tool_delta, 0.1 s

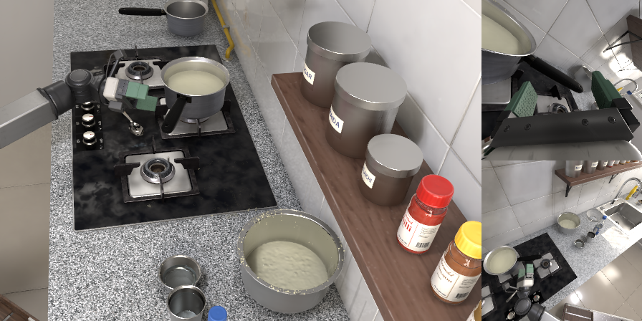R -176 860 1180, 98 -1 -20, -13 -78 -61, 94. Camera 1014, 5 67 74, 100 -8 0

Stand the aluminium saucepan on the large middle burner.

R512514485
